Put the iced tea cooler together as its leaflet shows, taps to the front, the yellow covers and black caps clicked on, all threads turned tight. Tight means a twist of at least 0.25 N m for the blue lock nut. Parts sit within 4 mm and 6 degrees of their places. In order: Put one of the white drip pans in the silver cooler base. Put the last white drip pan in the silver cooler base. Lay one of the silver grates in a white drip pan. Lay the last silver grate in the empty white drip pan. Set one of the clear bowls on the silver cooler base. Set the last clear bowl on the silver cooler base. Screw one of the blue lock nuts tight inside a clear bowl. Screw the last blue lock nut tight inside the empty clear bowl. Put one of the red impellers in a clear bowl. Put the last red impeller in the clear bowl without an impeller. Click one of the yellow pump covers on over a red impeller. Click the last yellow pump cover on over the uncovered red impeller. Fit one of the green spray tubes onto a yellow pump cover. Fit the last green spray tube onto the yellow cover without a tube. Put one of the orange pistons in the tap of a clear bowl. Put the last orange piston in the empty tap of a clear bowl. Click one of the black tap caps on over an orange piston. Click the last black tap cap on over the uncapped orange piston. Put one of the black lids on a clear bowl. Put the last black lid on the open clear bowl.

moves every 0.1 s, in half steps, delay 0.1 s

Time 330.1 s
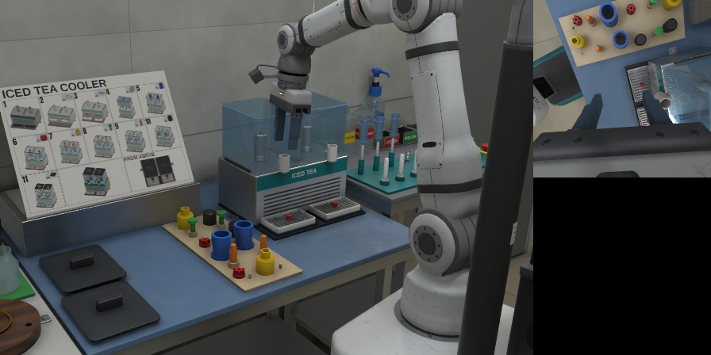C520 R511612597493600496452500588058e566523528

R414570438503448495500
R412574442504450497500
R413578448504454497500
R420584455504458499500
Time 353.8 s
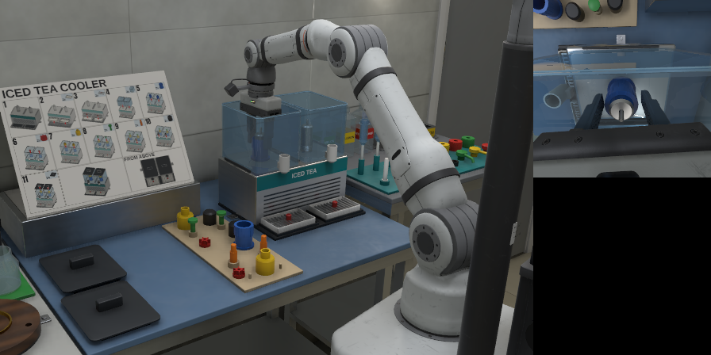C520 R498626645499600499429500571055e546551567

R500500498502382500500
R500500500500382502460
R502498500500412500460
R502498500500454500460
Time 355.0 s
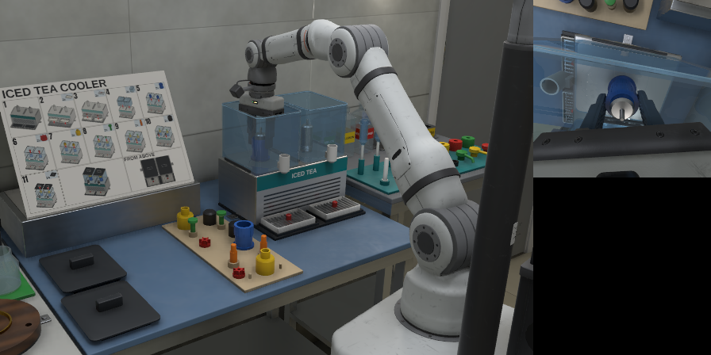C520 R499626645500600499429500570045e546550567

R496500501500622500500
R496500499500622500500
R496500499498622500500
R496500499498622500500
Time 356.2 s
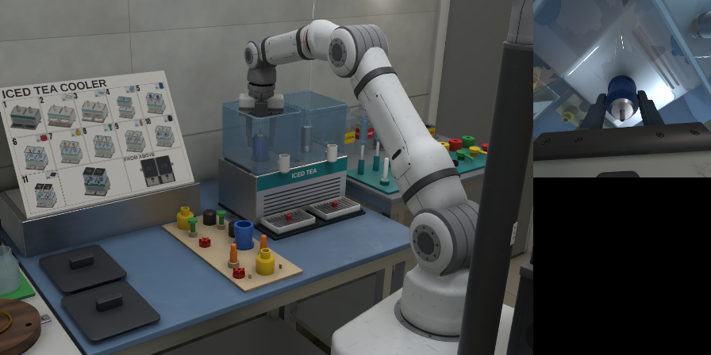C520 R499627646500600500600500490045e546550567

R496500499498622502500
R496500499500620502500
R496500499500620502500
R496500499500622502500
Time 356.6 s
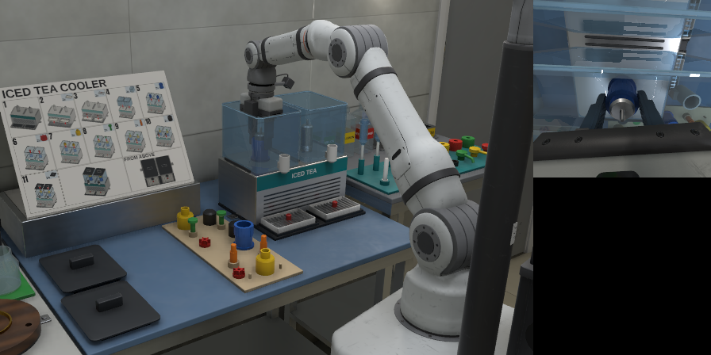C520 R499627646500600499561499421045e546551567

R496500499500622502500
R496500499500622502500
R496500499500622502500
R496500499500620502500
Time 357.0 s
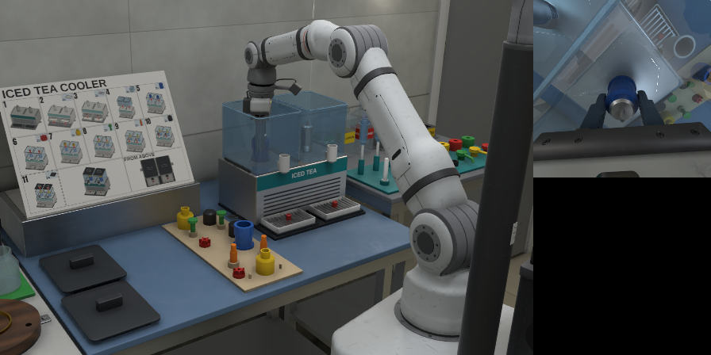C520 R499627645500600499484499401045e546551567

R496500499500588502500
R496500501500546502500
hold
hold
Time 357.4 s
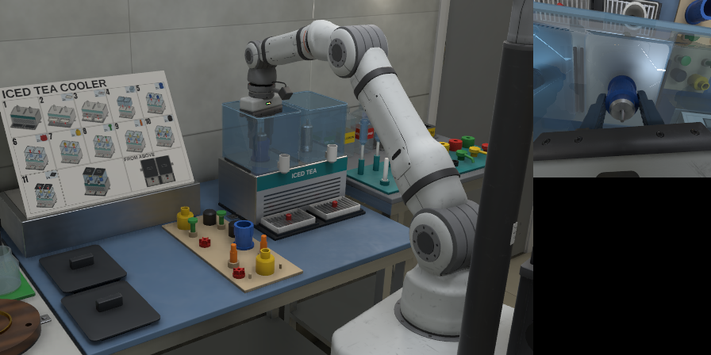C520 R499627645500600499432499427045e546551567

R500500500500500500500
hold
hold
hold
hold
R500500500500500500510
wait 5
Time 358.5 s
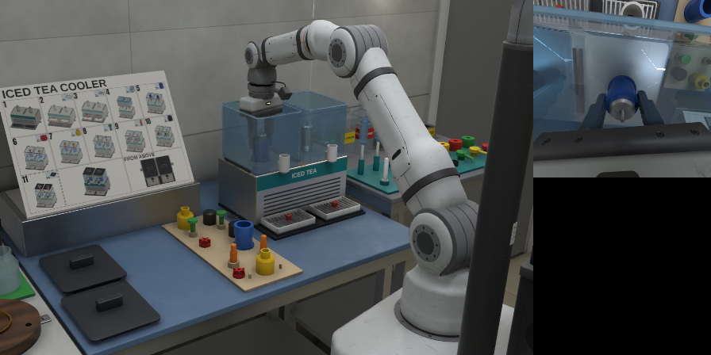C520 R499627645500600499431499427046e546551567

hold
hold
R498500500500478502500
R496498501500438502500
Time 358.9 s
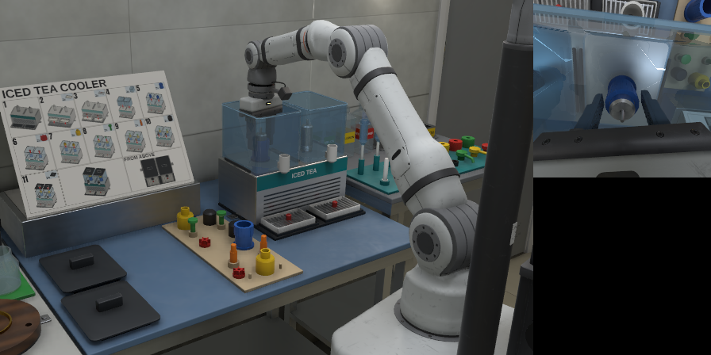C520 R499627646500600499432499427055e546551567

R498498498500404500500
R498498498502390500500
R500500500502386500500
R500500500500386500500
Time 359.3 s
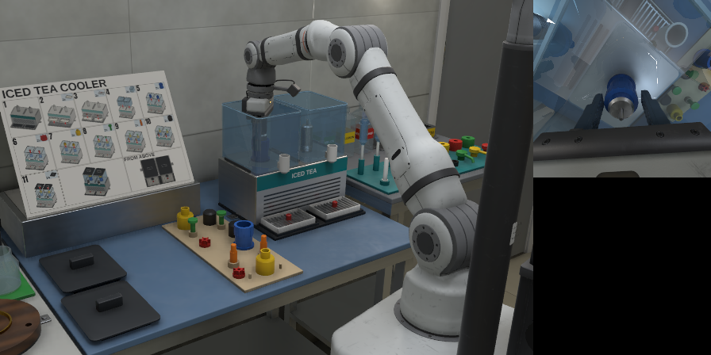C520 R498627645500600499489499401055e546551567

R502500500500386500500
R500500500500388500500
R500498500500388500500
R500500500500388500500
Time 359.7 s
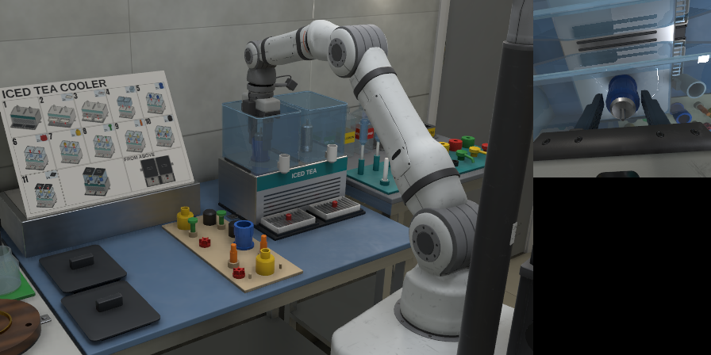C520 R498627645500600499562500422055e546550567

R500500500500386500500
R502498500500386500500
R500498500500408500460
R500500500500446500460
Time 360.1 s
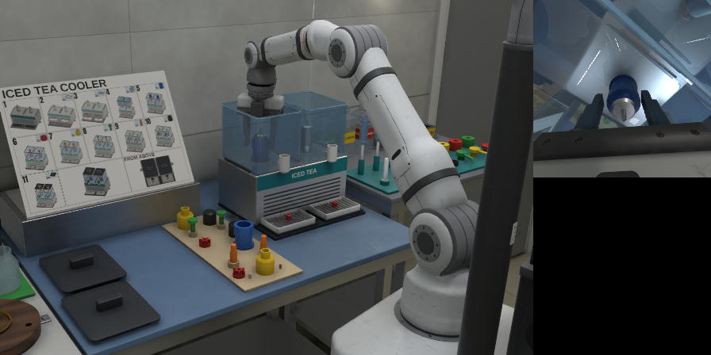C520 R498627645500600499599500488055e546551567

R500500500500504500460
R496500499500562500460
R496500499500604500490
R496500499500618500490
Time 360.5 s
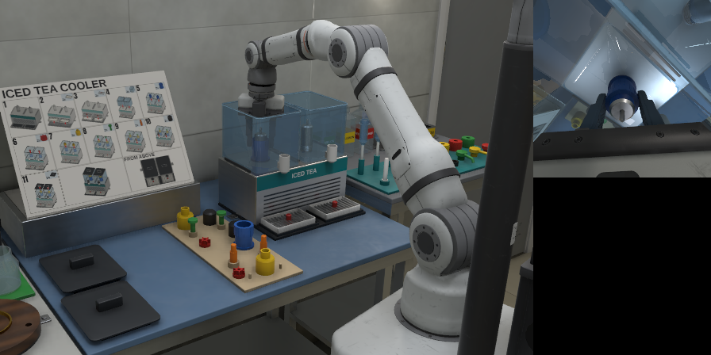C520 R499627646500600499597500476045e546551567

R496500499500622500490
R496500499500622500500
R496500499500622500500
R496500499500620500500
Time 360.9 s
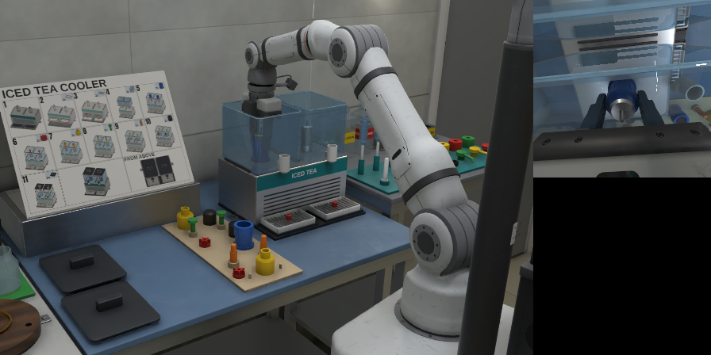C520 R499627646500600499549499413045e546550567

R496500499500610500500
R496500499500588500500
R496500499500564500500
R496500499500546500500
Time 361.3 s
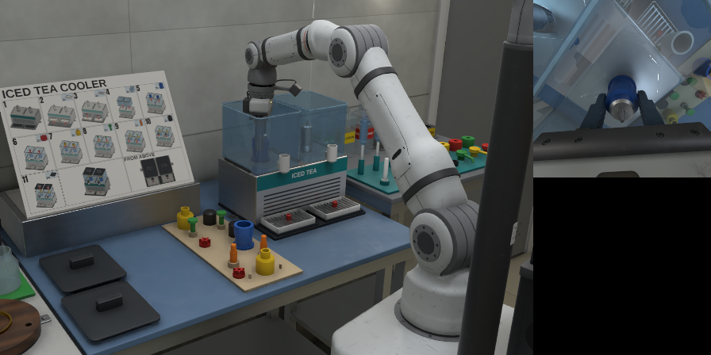C520 R499627646500600499484499401045e546550567

R496500499500536500500
R496500499500528500500
R496500499500520500500
hold
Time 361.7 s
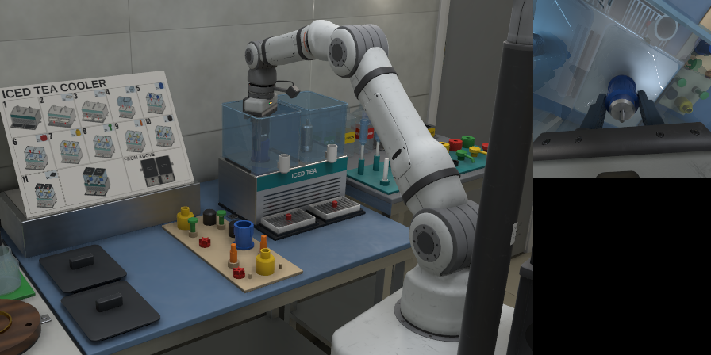C520 R499627646500600499462499407045e546550567

hold
hold
R496500499500516500500
R496500499500530500500
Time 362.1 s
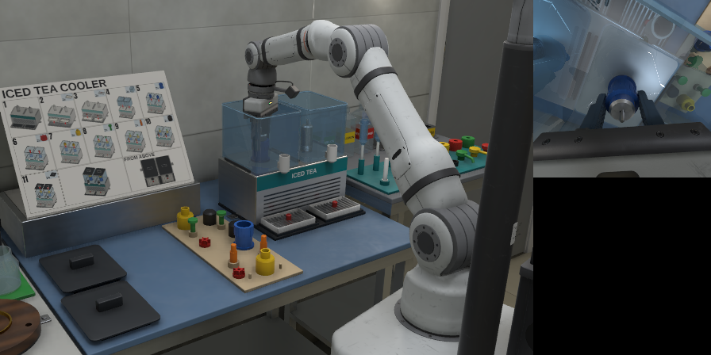C520 R499627646500600499460499409045e546550567

R496500499500526500500
hold
hold
R496500499500518500500
